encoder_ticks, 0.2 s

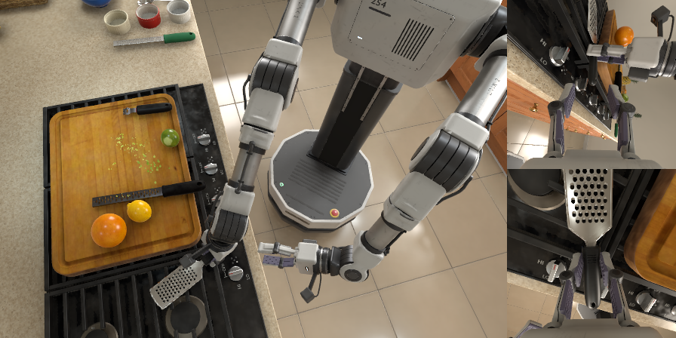R joints 90 -12 29 -15 -51 40, 772 -145 68, 22 -15 -96, -35 -94 7, 27. L joints 92 -8 62 106 -60 -75, 701 -19 96, 33 -89 -32, -14 -38 91, 50. Torso joints 845. Camera 901 12 990, -40 -18 -90, -50 86 4
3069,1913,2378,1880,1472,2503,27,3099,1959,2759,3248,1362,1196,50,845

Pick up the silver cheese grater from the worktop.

3054,1914,2356,1877,1465,2502,0,3099,1959,2758,3248,1362,1196,50,845
